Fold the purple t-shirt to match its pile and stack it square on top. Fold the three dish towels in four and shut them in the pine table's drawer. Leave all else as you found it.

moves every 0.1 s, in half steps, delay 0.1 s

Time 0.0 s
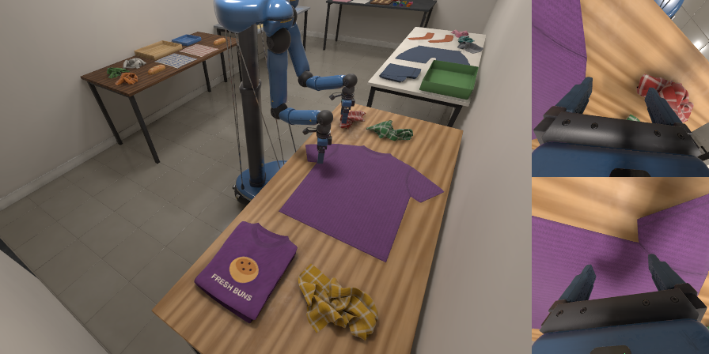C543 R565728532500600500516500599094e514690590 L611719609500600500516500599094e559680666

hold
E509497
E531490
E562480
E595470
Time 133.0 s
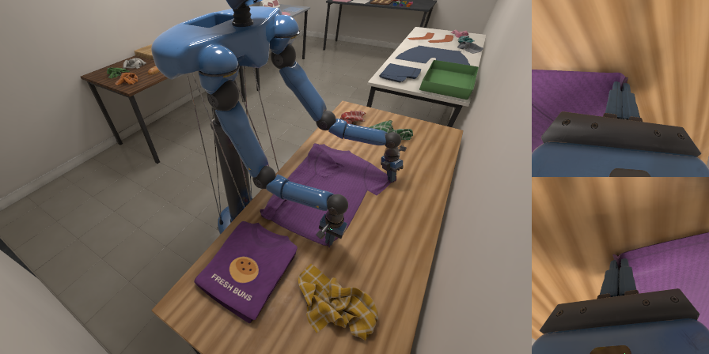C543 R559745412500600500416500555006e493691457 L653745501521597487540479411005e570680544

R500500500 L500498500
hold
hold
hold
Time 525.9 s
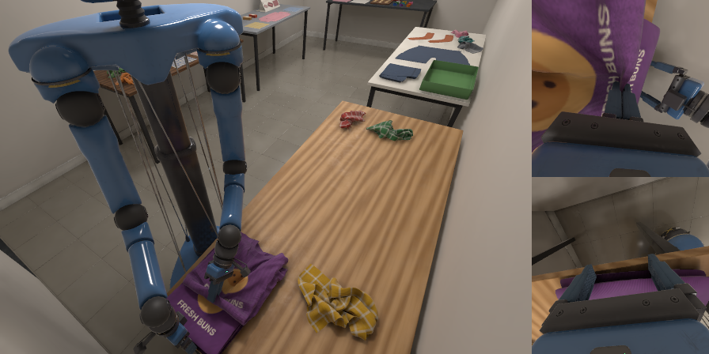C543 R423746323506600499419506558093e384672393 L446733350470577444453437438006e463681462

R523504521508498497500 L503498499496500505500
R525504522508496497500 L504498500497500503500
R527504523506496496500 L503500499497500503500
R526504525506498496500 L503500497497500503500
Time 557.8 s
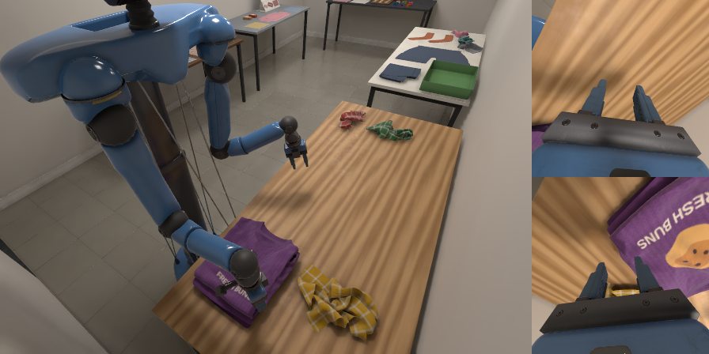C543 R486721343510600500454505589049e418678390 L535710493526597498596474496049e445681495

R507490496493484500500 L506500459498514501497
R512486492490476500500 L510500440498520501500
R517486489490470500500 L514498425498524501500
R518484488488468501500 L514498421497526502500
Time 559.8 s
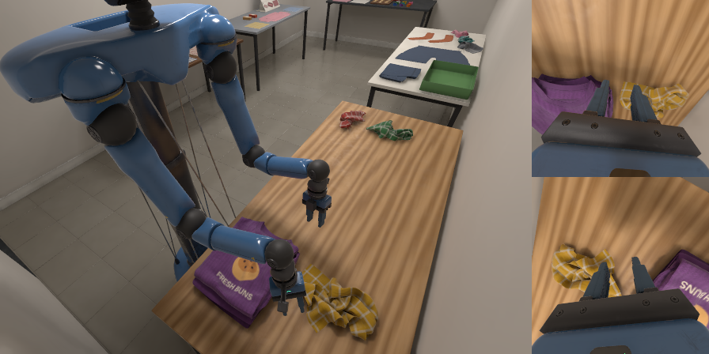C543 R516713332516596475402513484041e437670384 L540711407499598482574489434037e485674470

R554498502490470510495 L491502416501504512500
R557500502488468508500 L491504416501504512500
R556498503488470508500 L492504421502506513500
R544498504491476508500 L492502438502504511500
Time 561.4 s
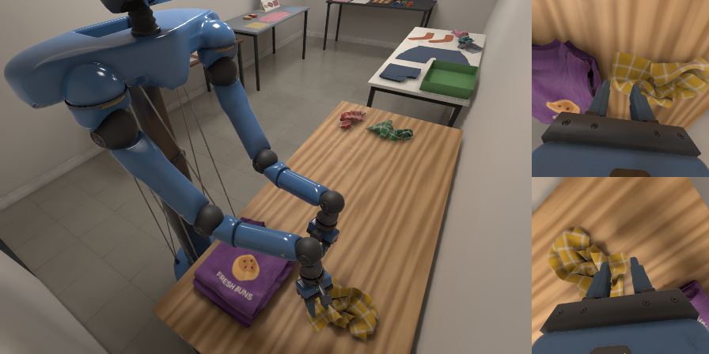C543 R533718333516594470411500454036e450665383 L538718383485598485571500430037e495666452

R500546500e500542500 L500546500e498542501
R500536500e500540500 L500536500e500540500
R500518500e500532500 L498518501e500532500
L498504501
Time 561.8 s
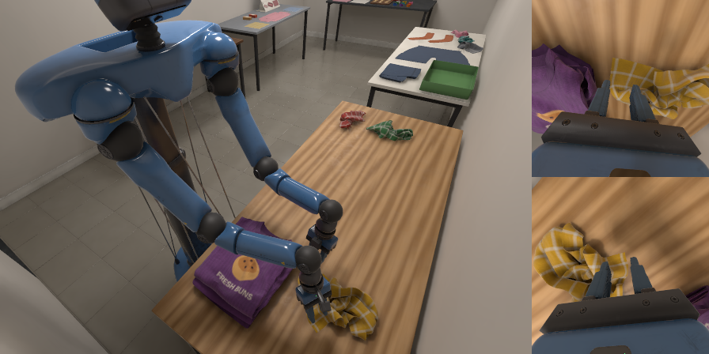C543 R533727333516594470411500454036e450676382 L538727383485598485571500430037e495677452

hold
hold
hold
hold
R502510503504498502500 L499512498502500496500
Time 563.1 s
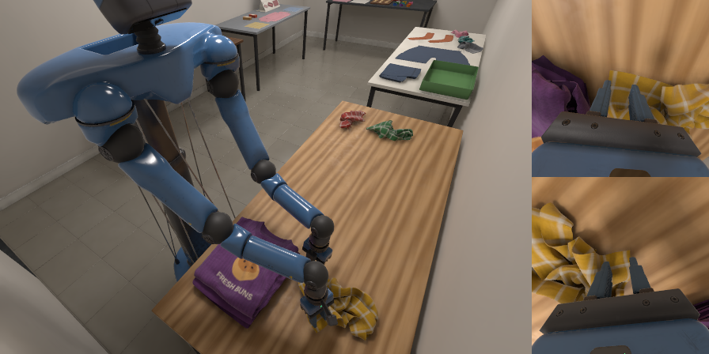C543 R535742334510598482415500448033e458668377 L537743382495600495571500430034e492677449

R500522500 L500520500
L500508500
hold
hold
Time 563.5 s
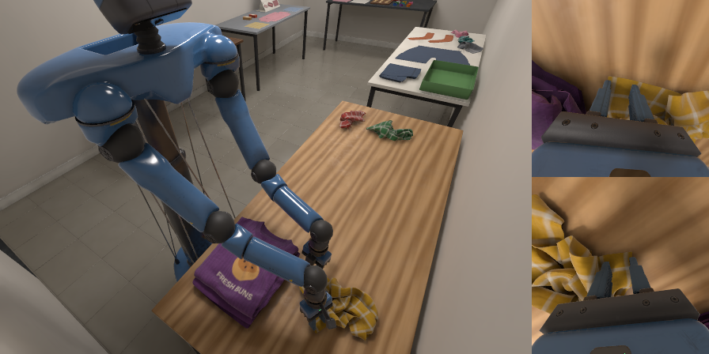C543 R535746334511598482415500448033e459667377 L537747382495600495571500430034e492676449

R498500501
L500500500
hold
hold
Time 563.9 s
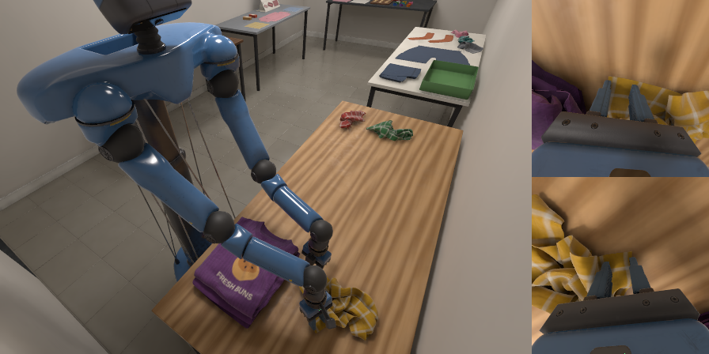C543 R535746334511598482415500448033e458667377 L537747382495600495571500430034e492676449

R500500500 L500500500
R500502500 L500504500
R500502500 L498506501
R500502500500500500497 L498506501
L500506500
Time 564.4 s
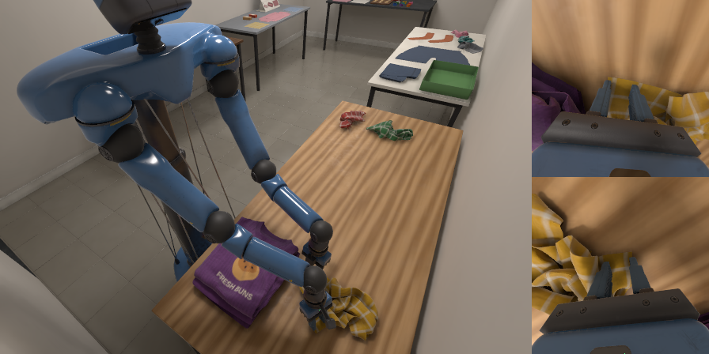C543 R535747334511598482415500448033e459667377 L537748382495600495571500430034e493676448

R500502500 L500506500500498500497
L500508500
R502502499
R502504499500500500497 L498508501500500500496
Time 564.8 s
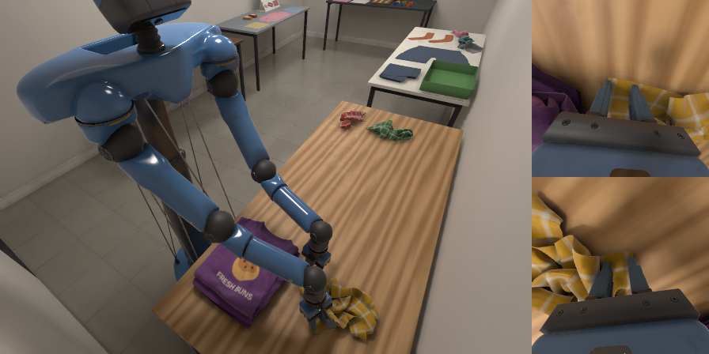C543 R534747334511598482415500448030e459666377 L537748382495600495572500430031e493676448

R502504499 L498506501
hold
R500504500
R500504500500500500496 L498508501501500502495
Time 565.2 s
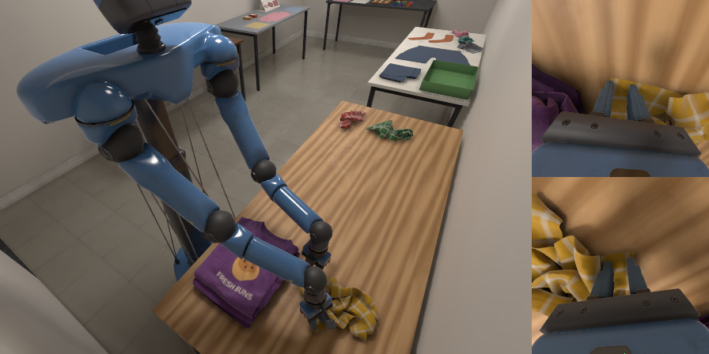C543 R535748334511598482415500448027e460666376 L537748382496600495572499430028e493676448

L498506501
R502506499
hold
R500506500500500500496 L498508501500500500496
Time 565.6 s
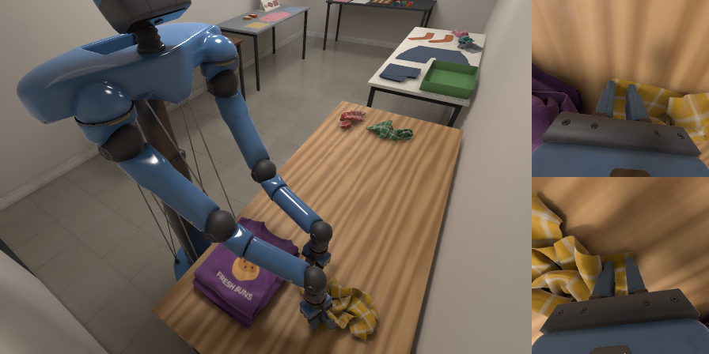C543 R535748334511598482415500448023e460665376 L537748382495600495572500430023e493676448

hold
hold
L500506500
R500506500500500500495 L500506500500500500495
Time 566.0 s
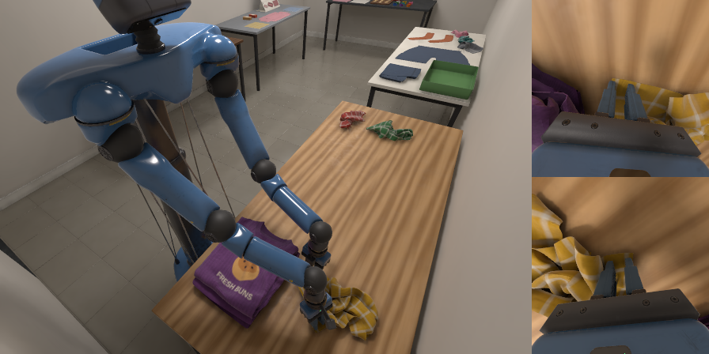C543 R535748334511598482415500448020e460665376 L537748382496600495572500430020e493676448

hold
hold
hold
R500508500503500501495 L498506501499500503496
hold
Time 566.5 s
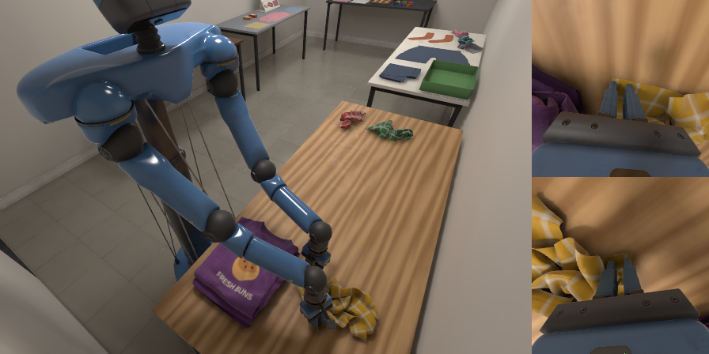C543 R535748334511598482415500448016e460665376 L537748382496600495572499430016e493676448

R499506498500500500494
R499506498500500500494 L500508500
R500508500500500500500 L500508500500500500497
L500508500500500500505
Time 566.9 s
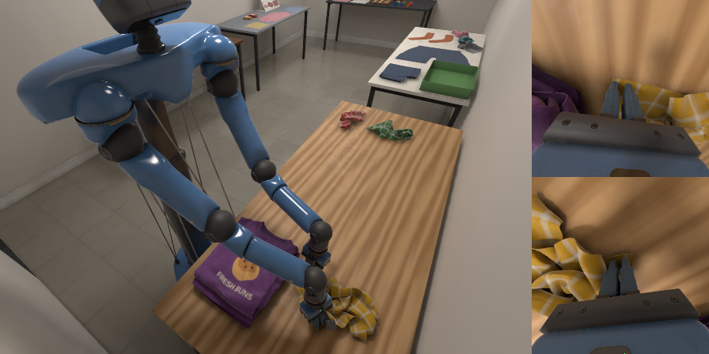C543 R535748334511598483415500448009e460665376 L537748382495600495572500430012e493676448

R500506500 L500508500500500500490
L500506500
R500508500500500500497 L500506500501500502507
R500508500500500500504
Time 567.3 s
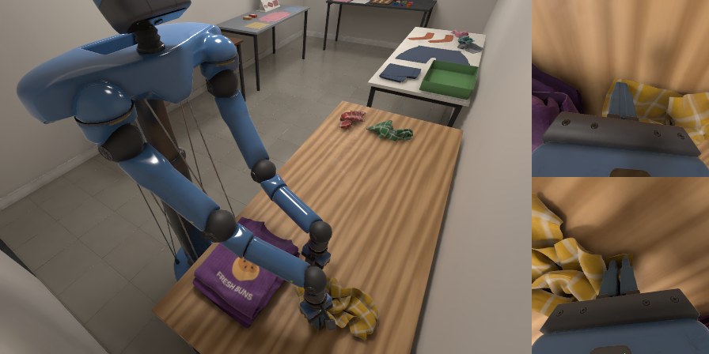C543 R535748334511598482415500448009e460665376 L537748382496600495572499430000e493676448

R500506500
hold
R500506500500500500490 L499508503500500500495
hold
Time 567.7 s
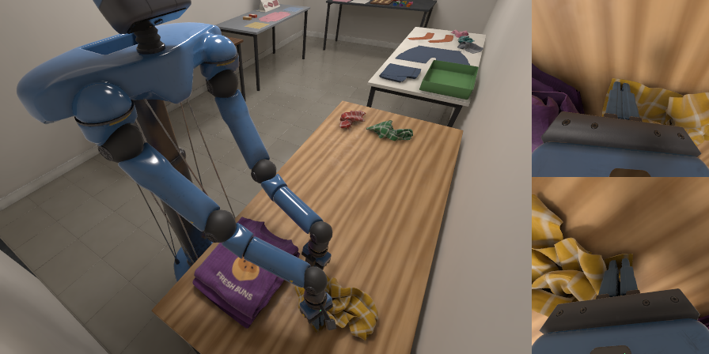C543 R535748334511598482415500448009e460665376 L537748382496600495571500430004e493676448

hold
hold
R500508500
hold
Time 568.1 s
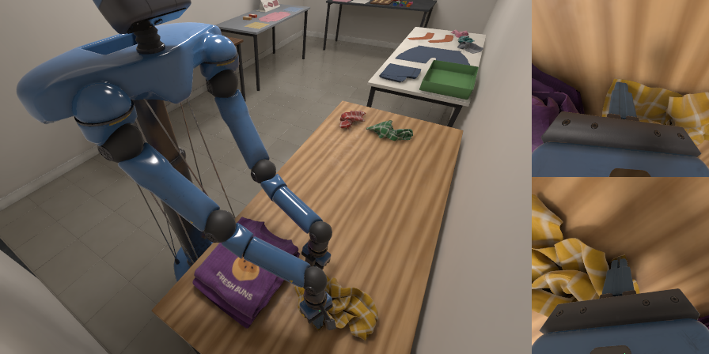C543 R535748334511598482415500448002e460665376 L537748382496600495571499430000e493676448

hold
R500506500
L498506501
hold
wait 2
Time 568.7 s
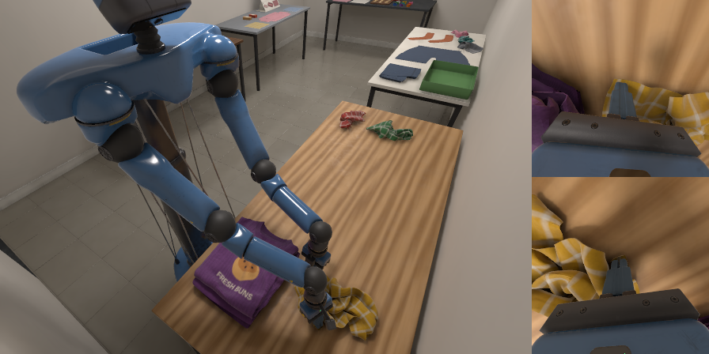C543 R535748334511598482415500448002e460665376 L537748382496600495571499430000e493676448

L500498500501500502510
L500494500501500502509
L502490499
L503488498499502503524
L507492496
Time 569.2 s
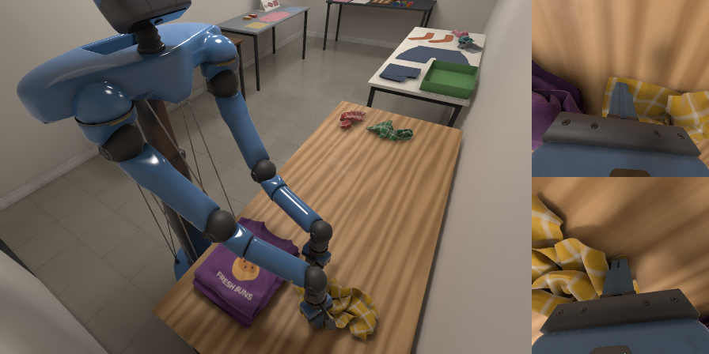C543 R535748334511598482415500448002e460665376 L537747382495600495571500430000e493676448

L509496492500500500535
L511500488
L512500485500500500537
L508504490
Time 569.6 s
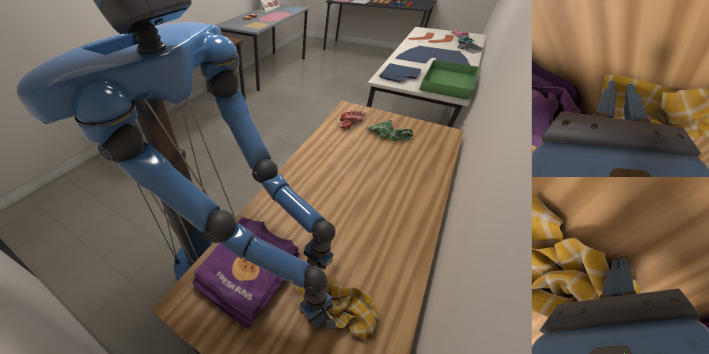C543 R535748334511598482415500448002e460665376 L539745380495600495571500430035e495672445

L504508495
L502512499
L502510499
L500506500
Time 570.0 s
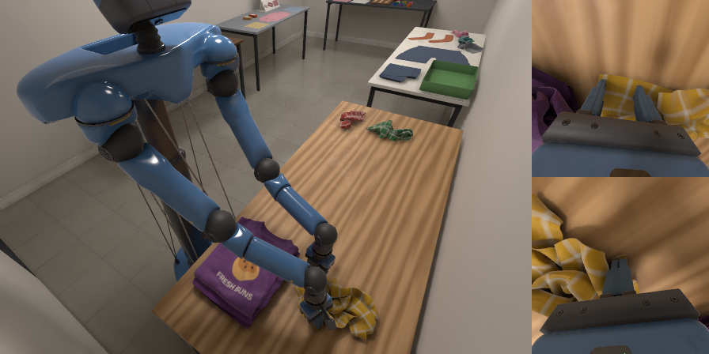C543 R535748334511598482415500448002e460665376 L540747379494600495571500430050e496671444

hold
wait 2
L500502500
L500504500
L502508499
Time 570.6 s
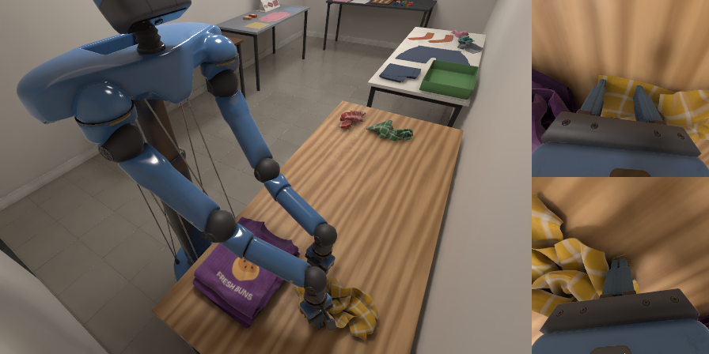C543 R535748334511598482415500448002e460665376 L540748379495600495571500430050e496671444

L502508499
L500510500
L500508500
L500508500500500500493
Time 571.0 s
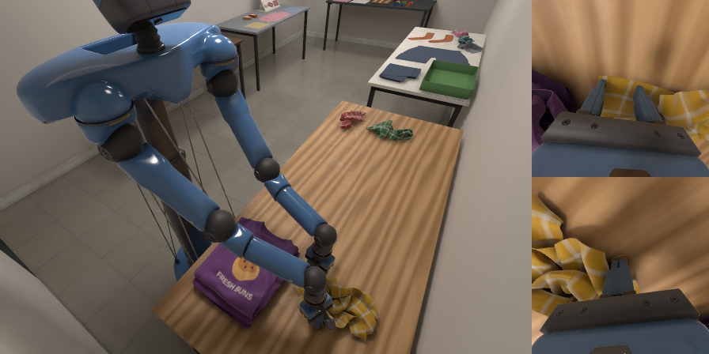C543 R535748334511598482415500448002e460665376 L540748379495600495571500430050e496671444

hold
L500506500
L500506500501500502504
hold
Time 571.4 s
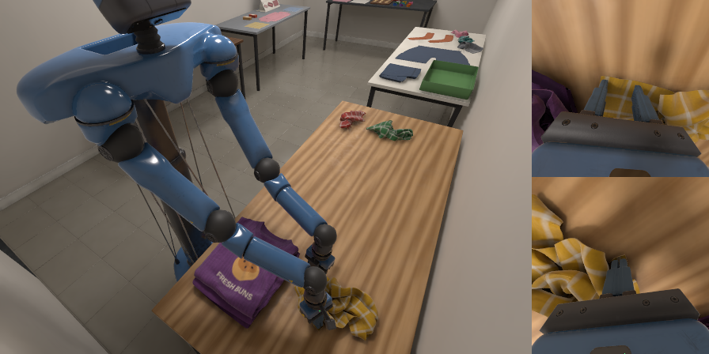C543 R535748334511598482415500448002e460665376 L540748379495600495571500430044e496671444

L500508500
L498508501498500501497
hold
hold
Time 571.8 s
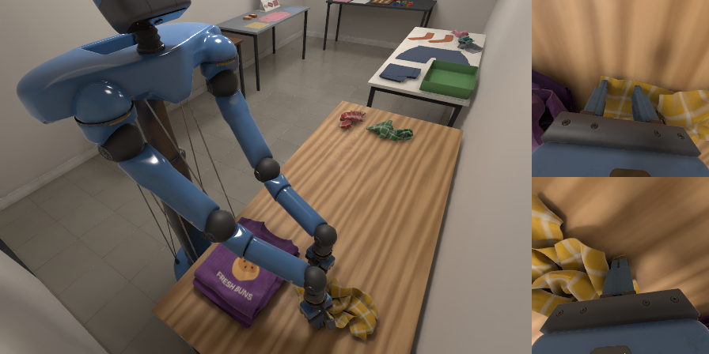C543 R535748334511598482415500448002e460665376 L540748379495600495571500430044e496671444

hold
hold
hold
L500506500501500502495
L500508500
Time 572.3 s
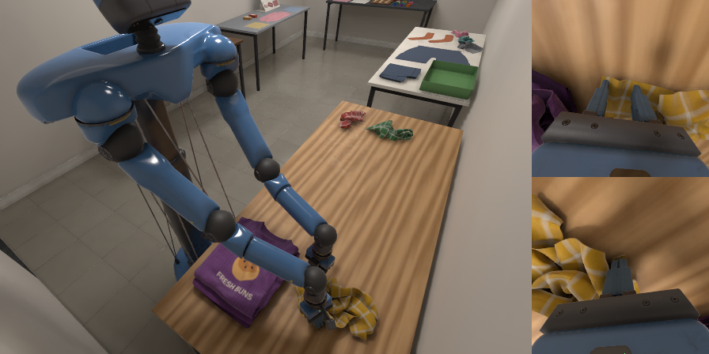C543 R535748334511598482415500448002e460665376 L540748379495600495571500430041e496671444

L500508500500500500500
hold
L499506503500500500495
hold
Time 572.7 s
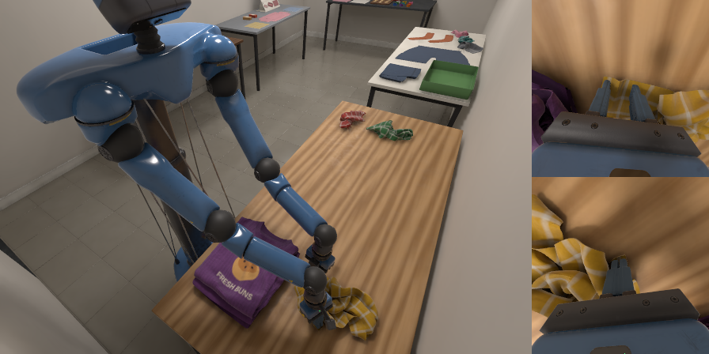C543 R535748334511598482415500448002e460665376 L540748379495600495571500430036e496671444

L500508500
hold
L500508500501500502496
hold
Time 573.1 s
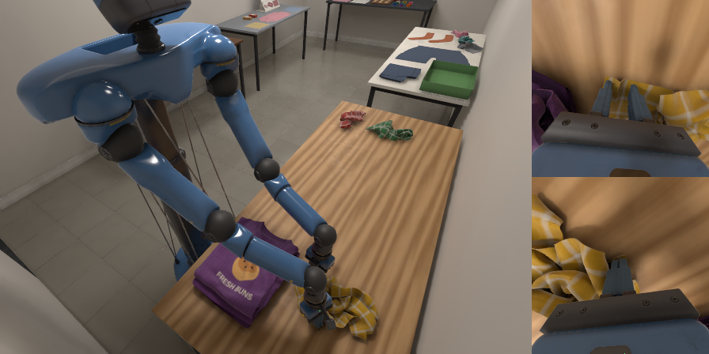C543 R535748334511598482415500448002e460665376 L540748379495600495571500430027e496671443

hold
hold
L498508501500500500495
hold
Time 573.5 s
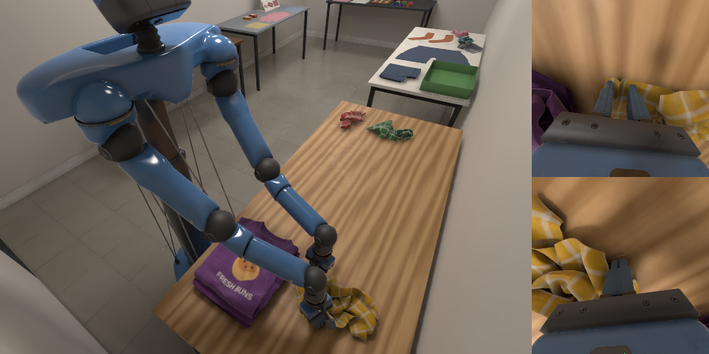C543 R535748334511598482415500448002e460665376 L540748379495600495571500430027e497670443

hold
hold
L498508501499500503495
hold
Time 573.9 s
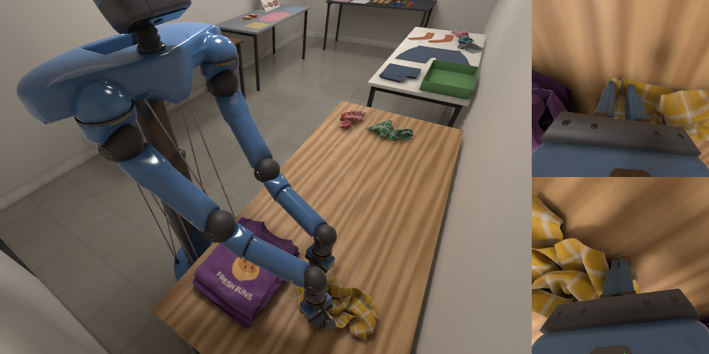C543 R535748334511598482415500448002e460665376 L540748379495600495571500430017e496671443

hold
hold
L499506503500500500495
hold
L500508500
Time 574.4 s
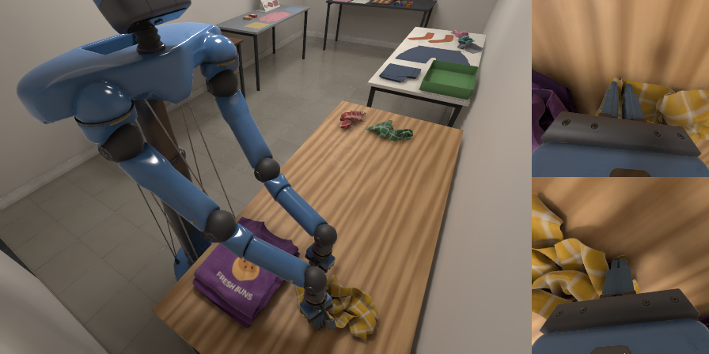C543 R535748334511598482415500448002e460665376 L540748379495600495571500430013e496671444

hold
L500508500501500502497
L500508500501500502497
hold
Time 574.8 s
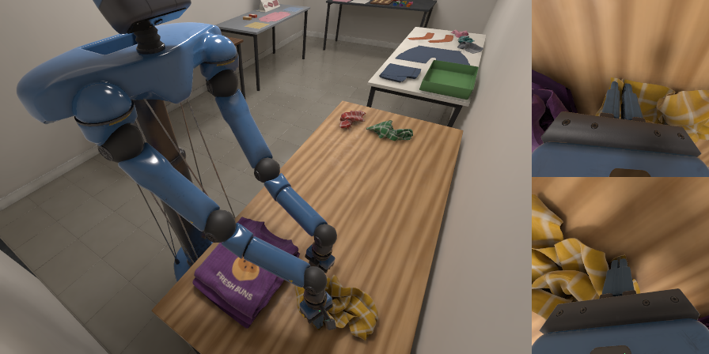C543 R535748334511598482415500448002e460665376 L540748379495600495571500430010e496671443

hold
L499506503500500500496
hold
L500508500500500500504
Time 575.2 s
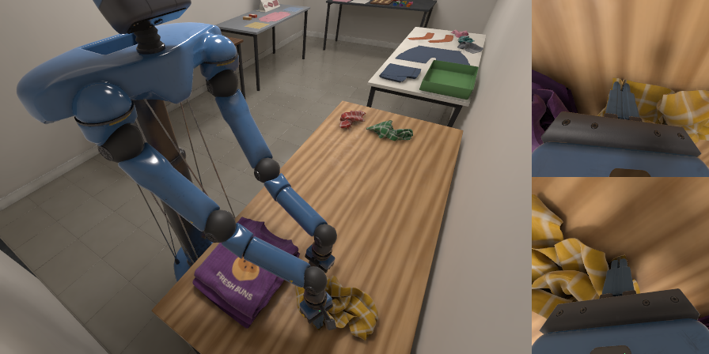C543 R535748334511598482415500448002e460665376 L540748379495600495571500430004e496671444

R502502499 L502500499
hold
L502502499
hold
hold
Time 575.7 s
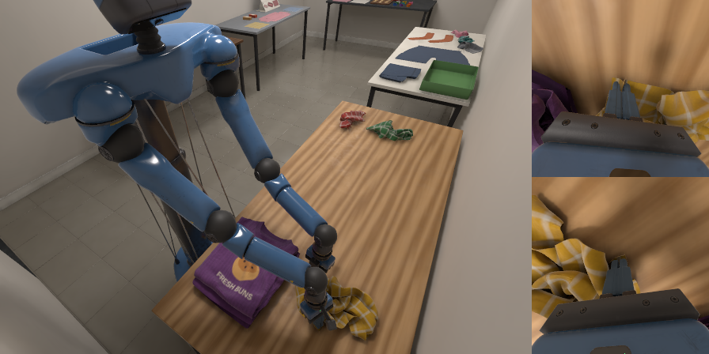C543 R535748334511598482415500448002e460665376 L540748379495600495571500430005e496671444

L500502500500500500497
L500504500
hold
L500506500500500500507
hold
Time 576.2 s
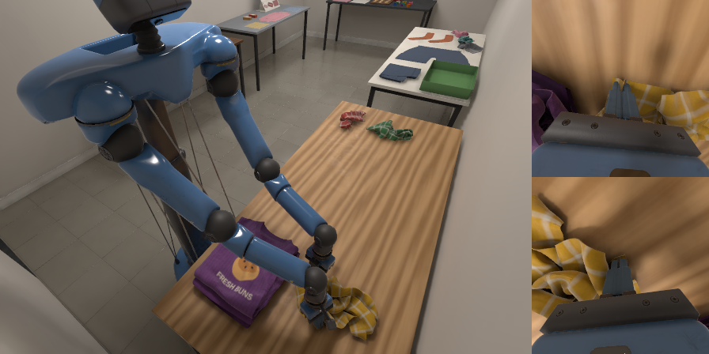C543 R535748334511598482415500448002e460665376 L540748379495600495571500430003e496671444

hold
hold
hold
hold
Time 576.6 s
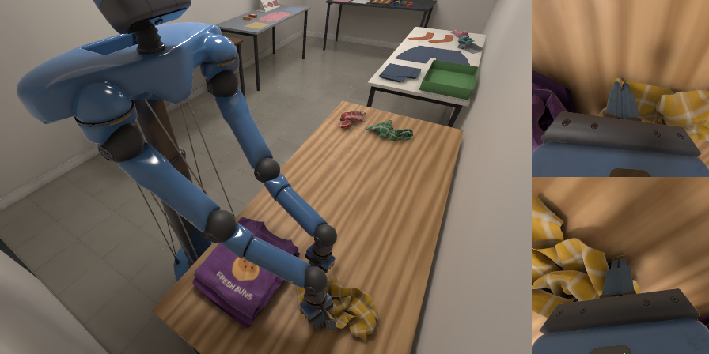C543 R535748334511598482415500448002e460665376 L540748379495600495571500430003e496671444

hold
L498504501500500500490
hold
L500506500
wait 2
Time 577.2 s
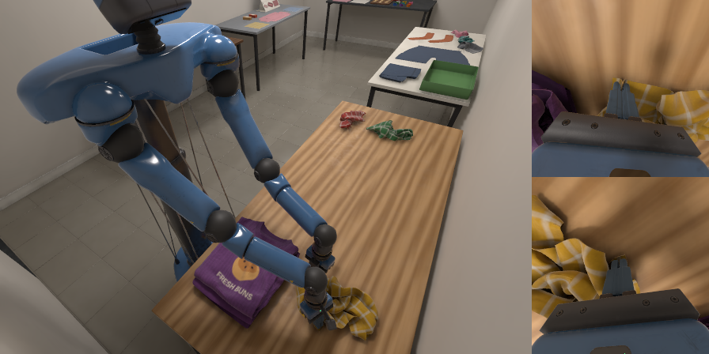C543 R535748334511598482415500448002e460665376 L540748379495600495571500430003e496671444

hold
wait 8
R500490500500502500500 L500494500497500499500
R500478500501506497500 L502482499494500499500
R500466500499508496500 L506466498492500496500
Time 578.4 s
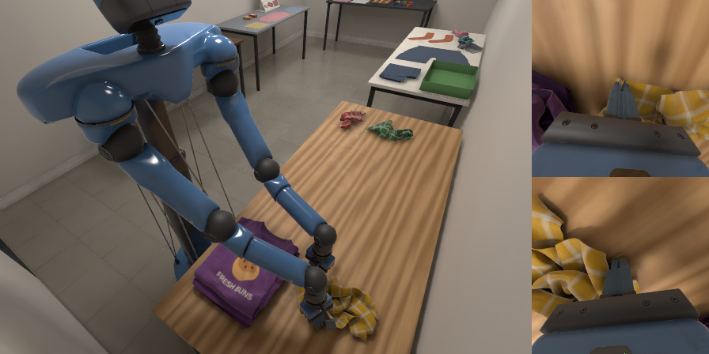C543 R535746334511598482414500449002e458667377 L540747379496600494571499430003e495673445

R497458499499510496500 L508458502493500493500
R494458502501516494500 L513458505493498493500
R496462501503520493500 L519460506494496492500
R494466499504522492500 L526464509494494492500
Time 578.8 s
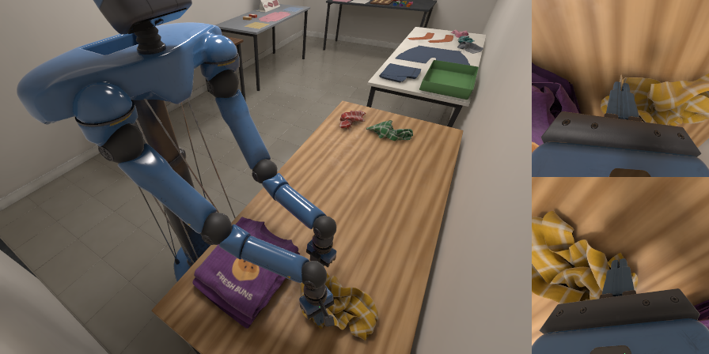C543 R534738334513597481409504458002e454672379 L543738379501599488572491431003e493677449

R494466499503522491500 L530466511493494490500
R491468501503522491500 L532468515495496489500
R491466501504524492500 L533466516496496491500
R491468501504526492500 L533466516497496492500
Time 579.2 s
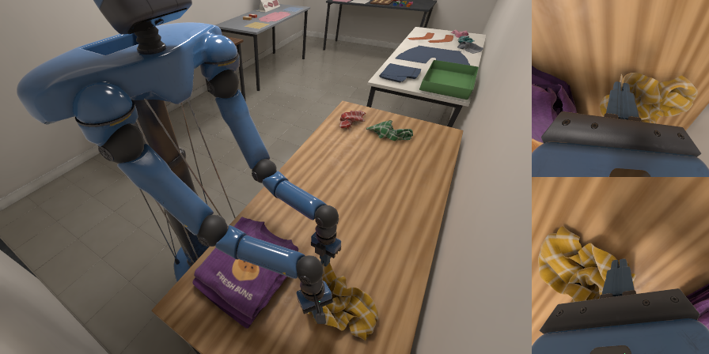C543 R533731334517597481405511472002e451675379 L549732382508599485573484434003e493678452

R493468500504526492500 L530468516498496494500
R494468502507526493500 L529468514498496494500
R494468502507526493500 L532468515
R491470501507526493500 L530468516499498496500
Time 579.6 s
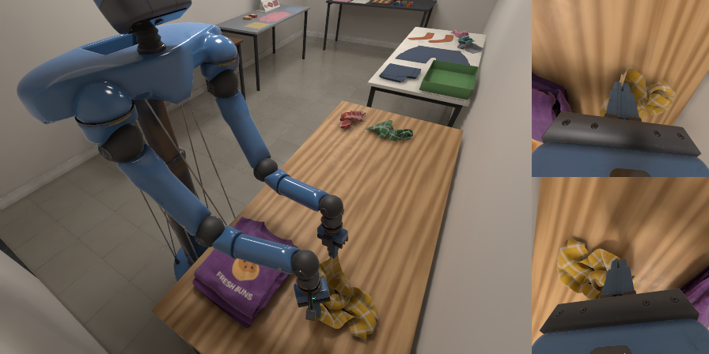C543 R532723334519596482402519495002e449676380 L556723385514598483574479436003e496678454

R492470503507526493500 L529470514499496496500
R495476503505520494500 L522478511
R497484502502514496500 L516484509499498498500
R498492501 L508492504
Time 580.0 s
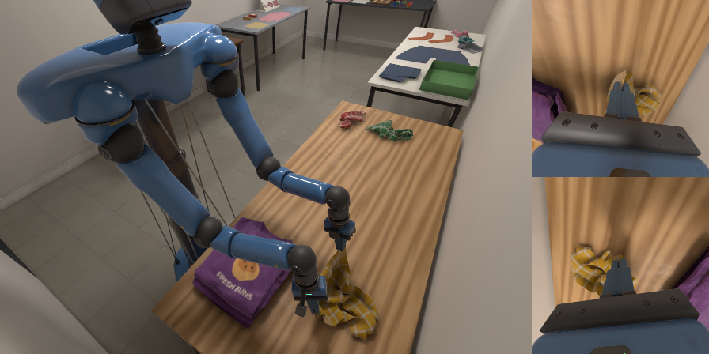C543 R530717334521596483404523513002e448677380 L562718388516597483575477438003e498677454

hold
hold
hold
hold
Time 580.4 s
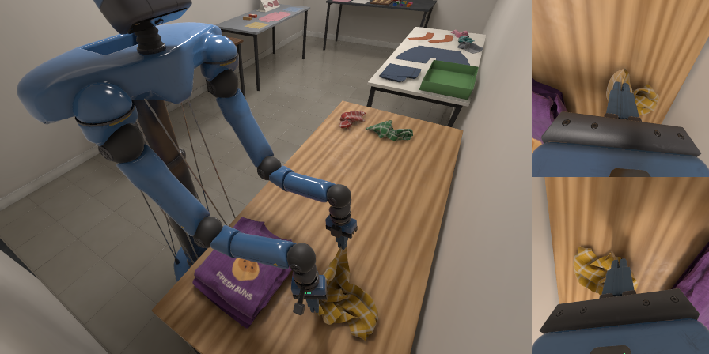C543 R530716334521596482404524515002e448677380 L563717389517597483575476438003e498677454

hold
hold
hold
hold
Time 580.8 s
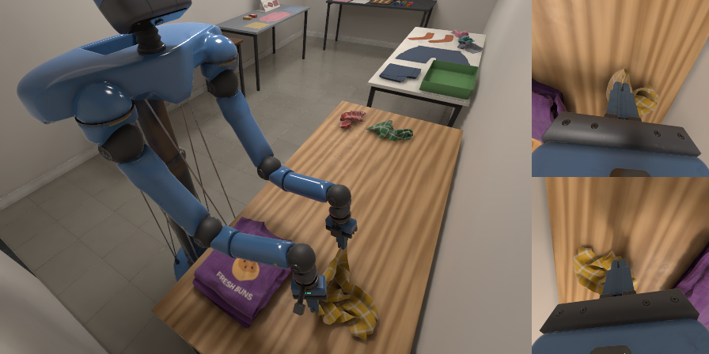C543 R530716334521596482404524514002e448677380 L563717389517597483575476438003e498677454

hold
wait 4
R500498500502502499500 L501496502
R502486499501506494500 L508484502498498494500
R505472497499510488500 L516470502495498489500
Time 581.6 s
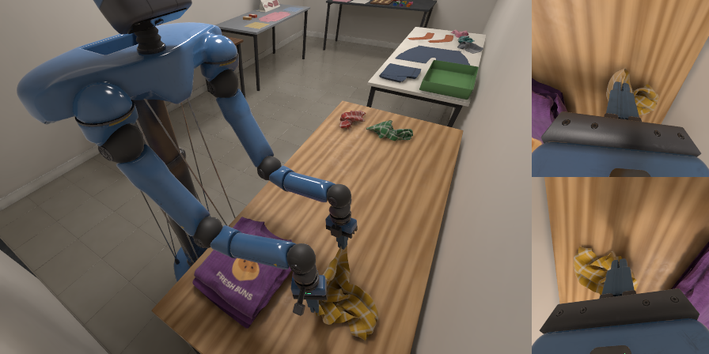C543 R530716334522596483404524516002e448677380 L563716389517597483575476439003e498677454

R509458496499516484500 L521456503493496486500
R512446497498522479500 L525444505492494484500
R509440496498524479500 L525438505490494482500
R508438494498522479500 L524438503490494482500
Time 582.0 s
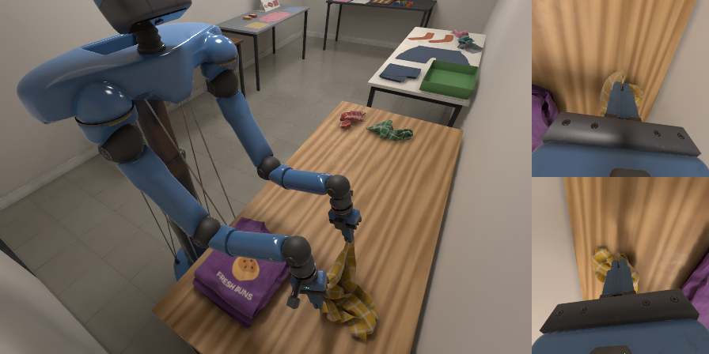C543 R532706333532592478411537528002e447678380 L568706389528593478574464443003e498678455

R508436494498518479500 L521436503490496482500
R507438496499514481500 L518434502490498485500
R507436496498512482500 L517434503491498487500
R505432494498512482500 L517432503488496486500
